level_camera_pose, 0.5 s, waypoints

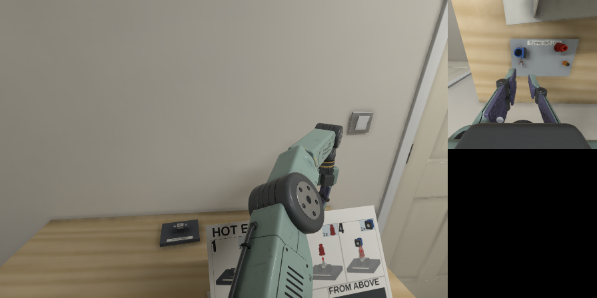R 308 416 582, 0 100 -1, -100 0 -9, 24. Base. Camera 1373, 0 34 94, 100 0 0
R577604395500600499400500491024 B500500500

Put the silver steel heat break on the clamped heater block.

R578615396500600499400500491024
